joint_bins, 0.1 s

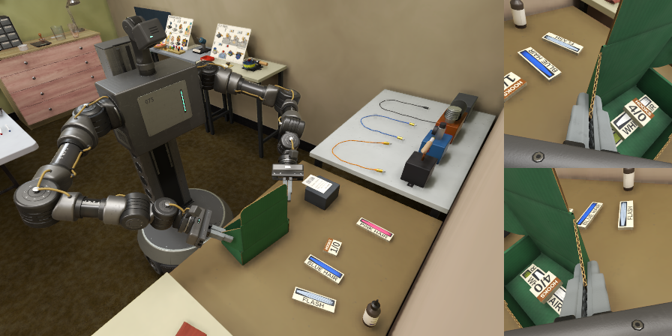R joints 85 48 -104 105 -11 -19 -90, 660 -172 140, 68 56 -47, 64 -77 0, 2. L joints 69 35 -74 91 -30 -11 -104, 687 77 141, 55 -69 -47, -78 -62 -1, 2. Torso joints 535. Base. Camera 1142 -508 867, -57 54 -62, 71 70 -5

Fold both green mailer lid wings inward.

127 125 129 134 124 106 137 0 126 127 128 136 130 107 136 0 128 128 128 128
